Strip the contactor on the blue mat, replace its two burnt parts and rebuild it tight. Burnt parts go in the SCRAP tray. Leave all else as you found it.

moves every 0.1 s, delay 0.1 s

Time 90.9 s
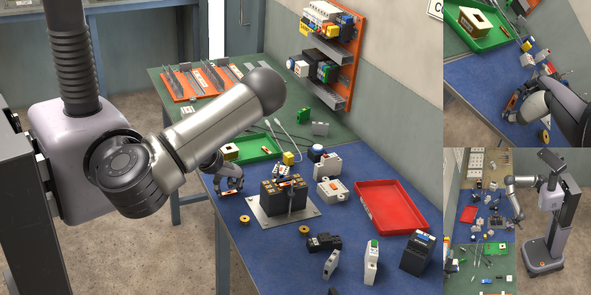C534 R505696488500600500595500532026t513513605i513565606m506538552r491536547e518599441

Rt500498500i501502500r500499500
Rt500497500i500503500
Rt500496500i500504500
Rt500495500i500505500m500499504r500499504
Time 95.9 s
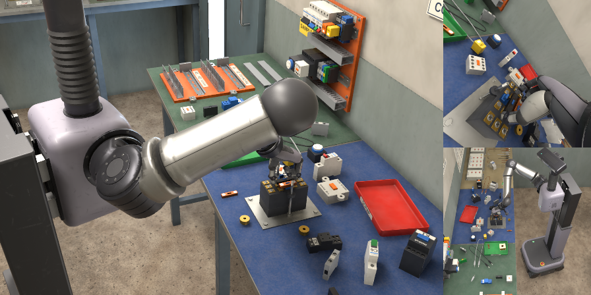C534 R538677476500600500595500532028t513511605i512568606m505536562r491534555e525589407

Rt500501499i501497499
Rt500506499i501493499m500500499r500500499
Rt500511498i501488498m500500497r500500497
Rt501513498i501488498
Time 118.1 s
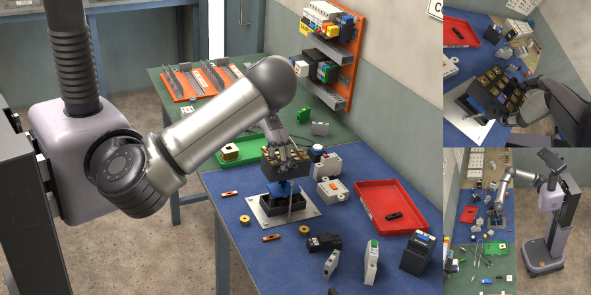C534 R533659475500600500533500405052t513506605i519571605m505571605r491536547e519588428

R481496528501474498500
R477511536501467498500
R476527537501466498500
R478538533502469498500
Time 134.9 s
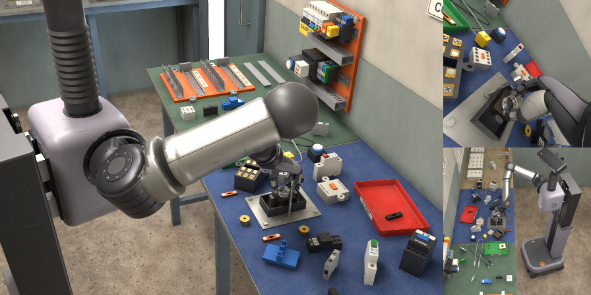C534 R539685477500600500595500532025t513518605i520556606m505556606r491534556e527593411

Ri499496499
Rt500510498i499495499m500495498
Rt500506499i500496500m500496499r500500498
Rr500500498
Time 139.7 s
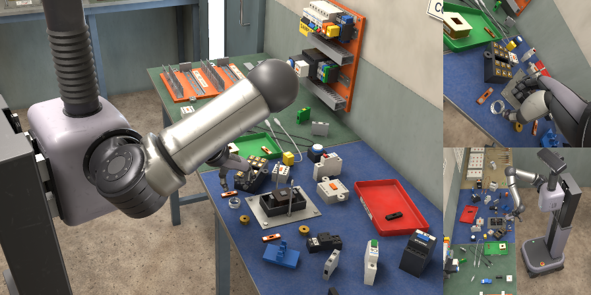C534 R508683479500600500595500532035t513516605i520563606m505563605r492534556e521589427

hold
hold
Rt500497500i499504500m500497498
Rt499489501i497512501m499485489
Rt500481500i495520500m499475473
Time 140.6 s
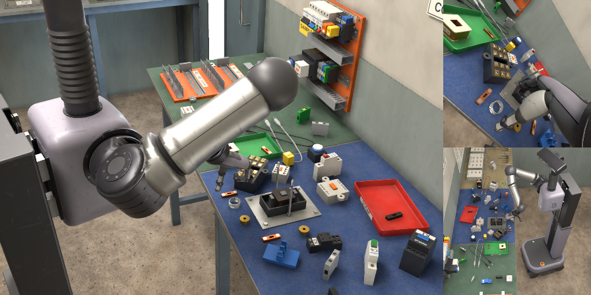C534 R508683479500600500595500532057t512493604i514587605m505537570r492534556e521589427

Rm500500496
R500497501t500508501i500496501
R506488501501500500500t500509501i500488501
R514477501502500500500i500492501
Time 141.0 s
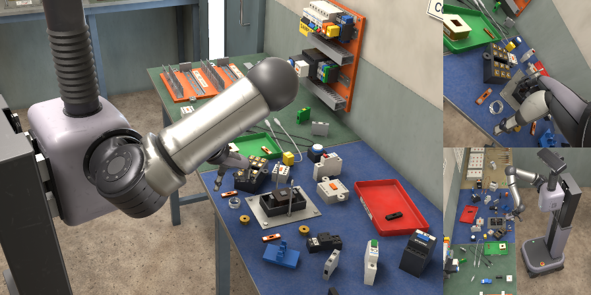C534 R508683479500600500595500532058t512492604i512587604m505536563r492534556e521589427

R522464500503500501500t500505500i500495500
R527457500504500501500t500501500e500483456
R529461500504500501500t500506501i500494501m500500499r500500499
R529472501504500501500t500503500i500497500r500501500
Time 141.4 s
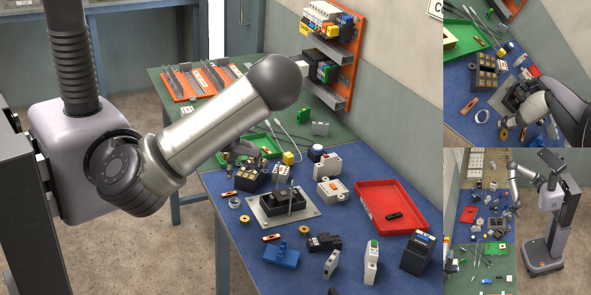C534 R515672479499600503595500532045t513500604i513578605m505536563r492534556e521583416

R533485501504500502500t500505500i500496500r500500499
R537496502505500502500t500507500i500494500m500500498r500500498
R536511501504500501500t500501500i500499500m500500501r500499500
R530525500504500501500t500498500i500503500m500500501r500500501
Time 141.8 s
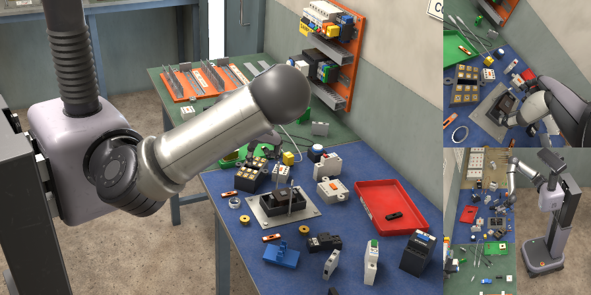C534 R527665480497600509595500532036t513506605i513572606m505536562r492534554e522583404

R521533500t500496500
R514533501502500500500
R507522501
R502511501
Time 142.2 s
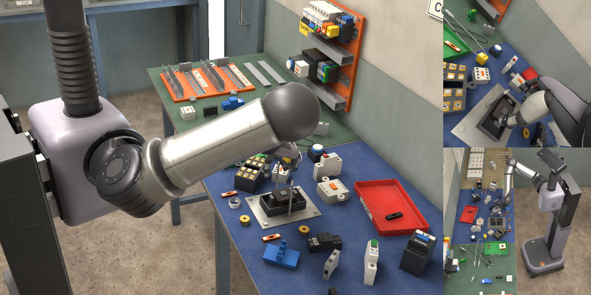C534 R537675480495599512595500532039t512504605i513575606m505536562r492534555e526590404

hold
hold
R499499500
R499501500
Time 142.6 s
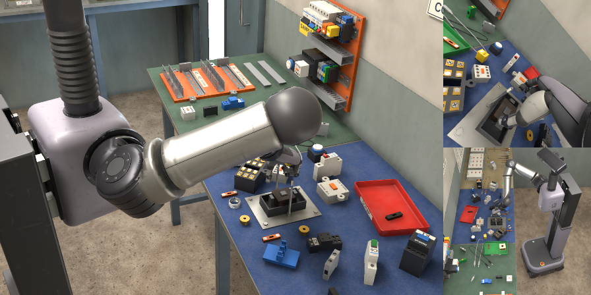C534 R537678480496599513595500532040t513503605i513575606m505536562r492534555e527591405

R499512500
R499523501e507517506
R499529501
R499527501
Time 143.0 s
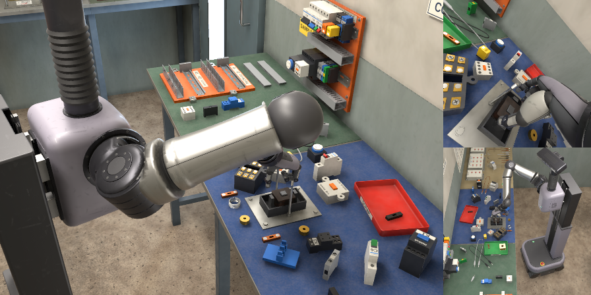C534 R537683480496599513595500532040t513503605i513575606m505536562r492534555e528594406

R499517500
hold
hold
hold
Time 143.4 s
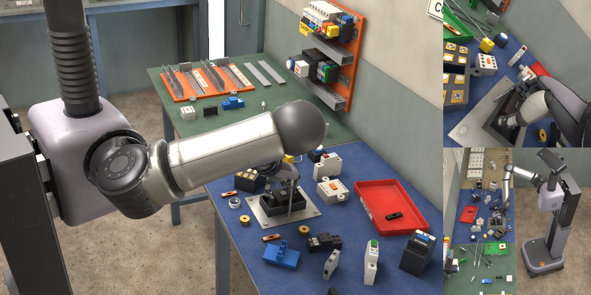C534 R537689480496599513595500532040t513503605i513575606m505536562r492534555e529599408

Rt500503500i500497500
hold
Rt500503500i500497500
Rt500503500i500496500
hold
Rt500503500i500496500
Rt500503500i500496500
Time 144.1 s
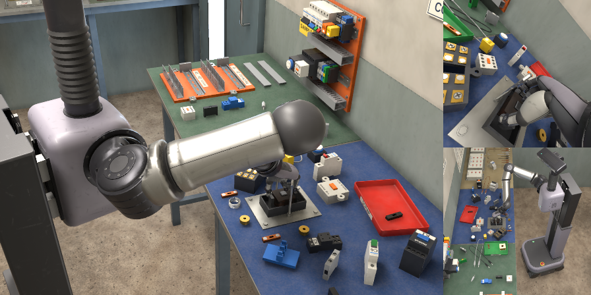C534 R537689480496599513595500532033t512507605i513570606m505536562r492534555e529599408

Rt500503500i500496500
Rt500503500i500499500
Rt501507499i501493499
Rt501522496i502478495m500500498r500500498
Rt503535490i504465488m500500497
Rt504538488i505463486r500500497
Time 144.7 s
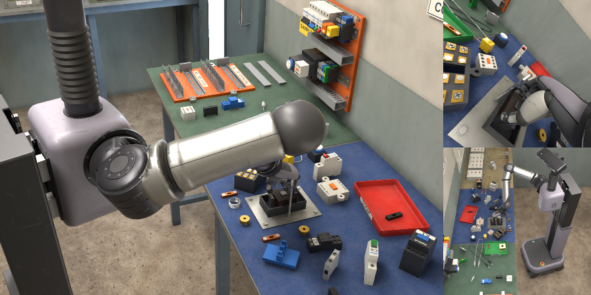C534 R537689480496599513595500532028t513511604i513566605m505536561r492534554e529599408

Rt504540486i504461484m500500497
Ri502462484r500500498
Rm500500497r500500498
Rr500500498
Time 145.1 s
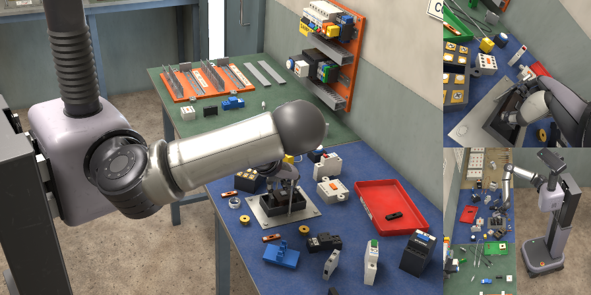C534 R537689480496599513595500532027t512512605i513565605m505536558r492534552e529599408

hold
R499498501m500500498r500501498
R499488501
R499475501
R498457501t505539486m500501498r500501498
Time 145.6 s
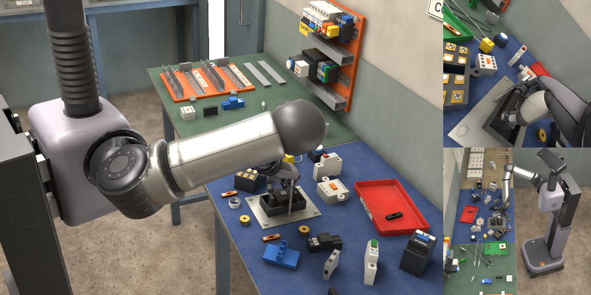C534 R538688480496599513595500532027t512512605i513565605m505536555r492535549e529598408

R499445501
R499440501e486470478
R502443501
R512457500
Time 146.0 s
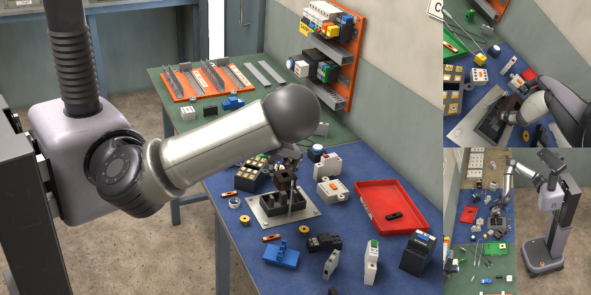C534 R538671480496599513595500532027t513512605i513565605m505537553r491536547e525588402

R523474500499499500500
R538493501498499499500
R549506502498499499500
R555516502497499499500
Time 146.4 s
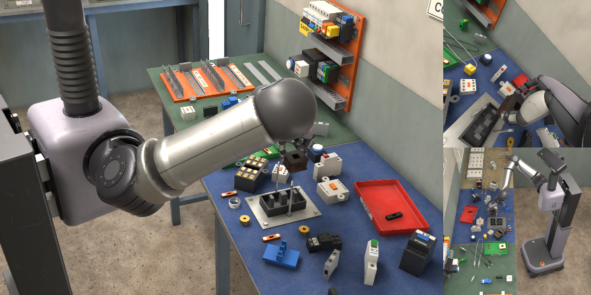C534 R545660480496599512595500532027t513512605i513565605m505537553r491536547e523585398

R557521501497499499500
R556523501
R556523501498500498500
R556522501498499498500
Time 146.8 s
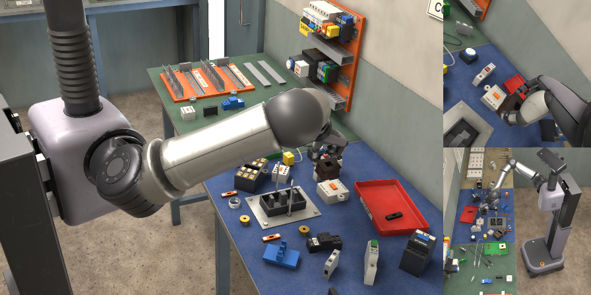C534 R566667480496600509594501534027t513512605i513565605m505537553r491536547e527591402

R556522501497499498500
R556522501497499498500
R554522502
R548520502498500498500
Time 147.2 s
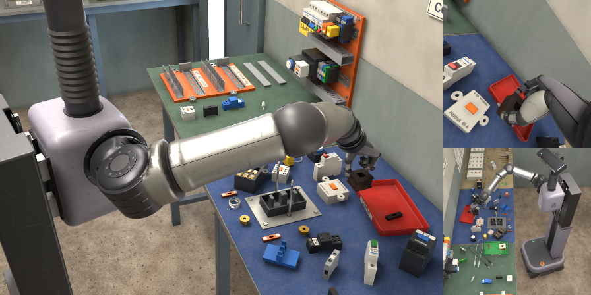C534 R587675480497600505594501535027t514512605i513565605m505537553r491536547e530601410

R540516501
R524509500499500499500
R510503500
hold
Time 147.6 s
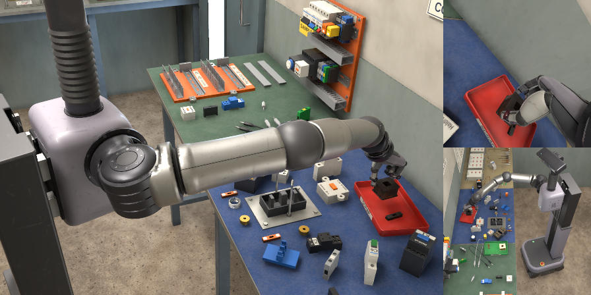C534 R602682481498600503594500535027t514512605i513565605m505537553r491536547e531614418

R499499501500500499500
hold
hold
R498509500
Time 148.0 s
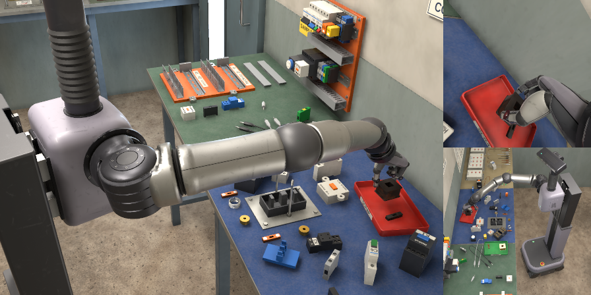C534 R603682481499600503594500535027t514512605i513565605m505537553r491536547e531615419

R497519500
R498523500
R498519501
R498511501
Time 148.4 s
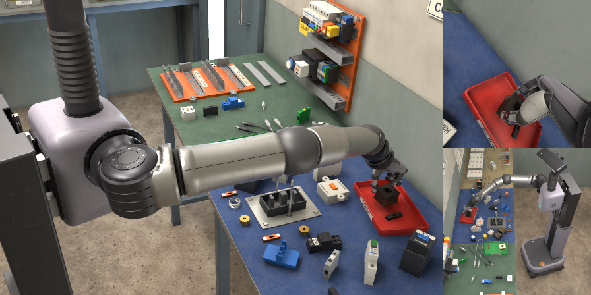C534 R603688481499600503594500535027t514512605i513565605m505537553r491536547e531619420

hold
Rt502539486r500501500
hold
hold
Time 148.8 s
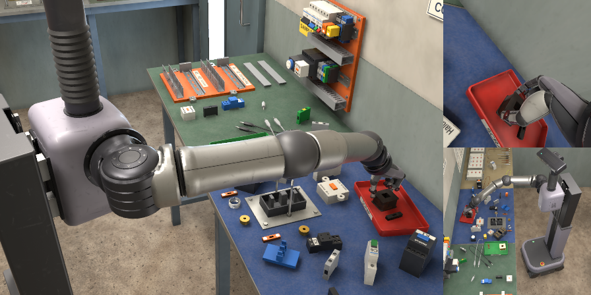C534 R603691481499600503594500535027t513512605i513565605m505537553r491536547e531621421

hold
hold
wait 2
R498499499t502521496i502479495
Rt500501500i500499500
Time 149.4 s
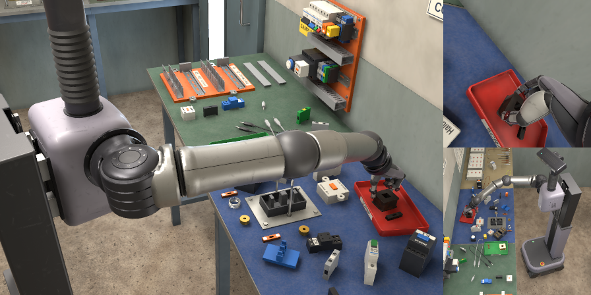C534 R603691481499600503594500535027t512512605i513565605m505537553r491537547e531621421

Rt500499500i500501500
R499499500t500498500i500502500
Rt500497500i500503500
Rt500492499i500507500m500499502r500499502
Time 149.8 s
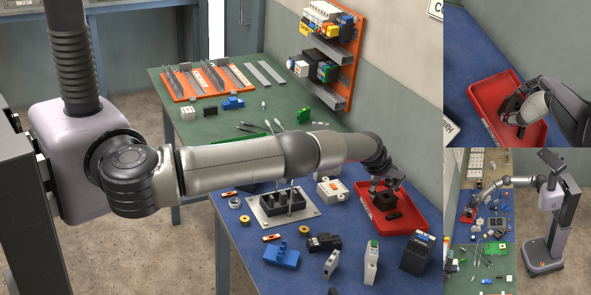C534 R603691480499600503594500535032t512509605i513568605m505537553r491537547e531620421

Ri499508500m500500505r500499504
Rt500497500i499504500m500499506r500499504
Rt501501500i499500500m500500505r500499504
Rm500500504r500499504
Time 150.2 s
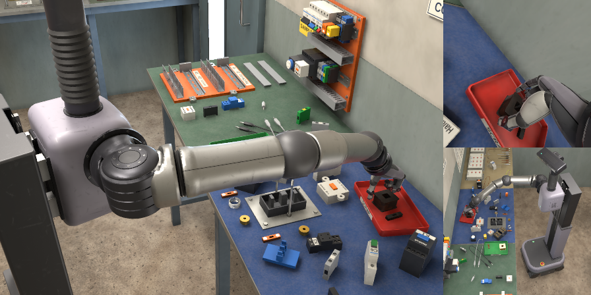C534 R603691481499600503594500535041t512502604i512575605m505536559r492535551e531621421

Ri500499500m500500503r500499504
hold
hold
R498493501t499499501i500502500
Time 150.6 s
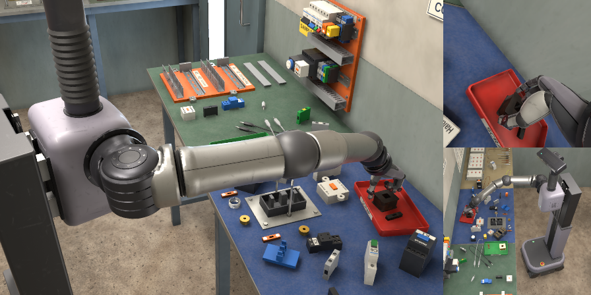C534 R603691481499600503594500535039t513504604i512574605m505536562r492534555e531621421

R497486501
R492474504t500499500
R485467507500499500500
R471468515501499501500
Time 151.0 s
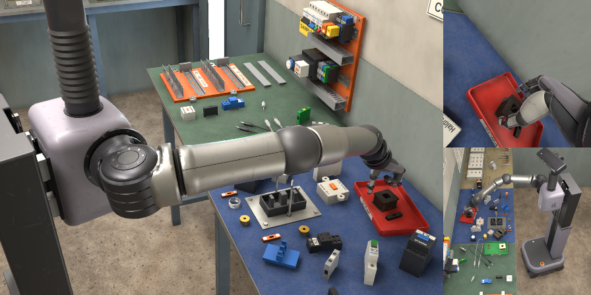C534 R601686481499600503594500535040t512503605i512576605m505536562r492534555e531617420

R458474522502499501500
R449480527503499501500
R446483529503499501500
R445485530503499501500
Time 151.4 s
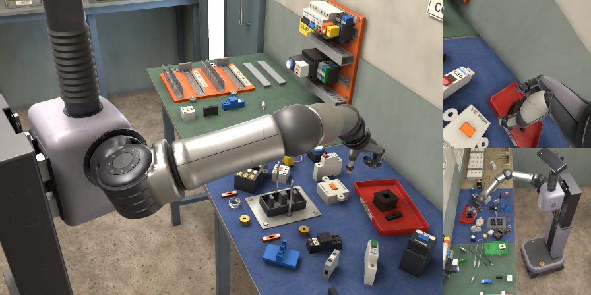C534 R587677489498600506593500536041t513503604i512576605m505536562r492534555e530606418

R445485530503499501500
R444488530503499502500
R444491530503499502500
R443496530
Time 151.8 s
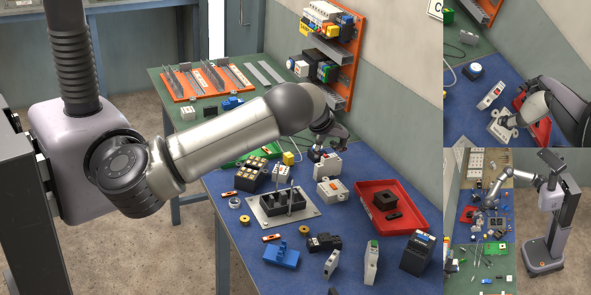C534 R567672500497599510593500537041t513503604i512576605m505536562r492534555e527597421

R443500530502499501500
R443504530503499501500
R444506531503499502500
R444508530503499502500
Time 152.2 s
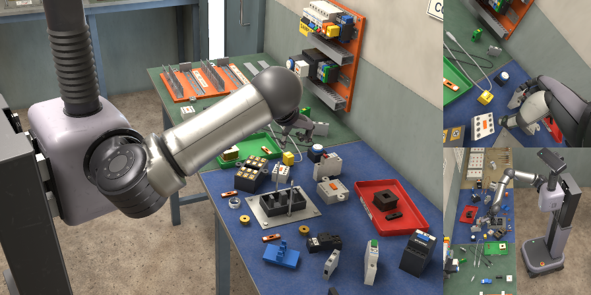C534 R547672511495599513592499538041t513503604i512576605m505536562r492534555e523593428

R444509530503498502500
R444509530503498501500e485507529
R444509530503499501500
R444509530503499501500
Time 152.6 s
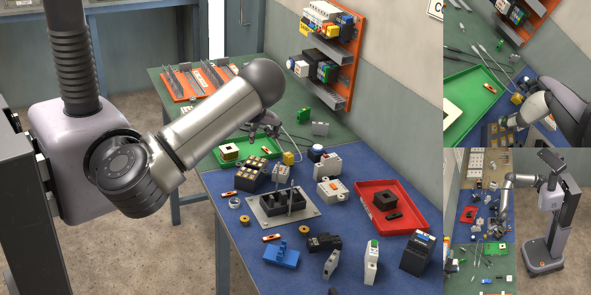C534 R527676522493598516592500540041t513503604i512576605m505536562r492534555e517594439

R446508529503499501500
R451507526503499501500
R459506521
R474504513
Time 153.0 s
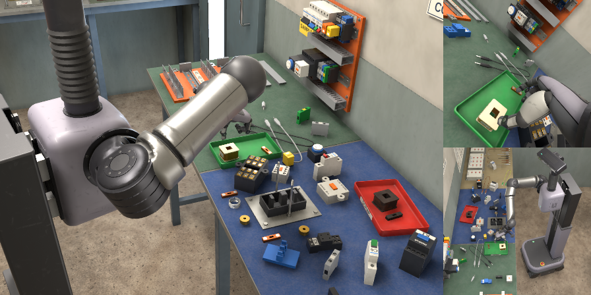C534 R508679533492598520591500541041t513503604i512576605m505536562r492534555e510598450

R488501506501500501500
hold
hold
hold
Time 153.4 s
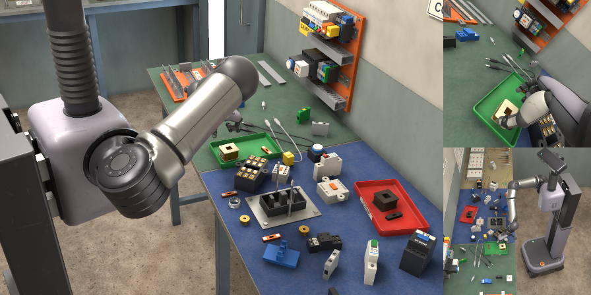C534 R504679535491597521591500541041t513503604i512576605m505536562r492534555e506599454

hold
hold
R500500499
R501500499
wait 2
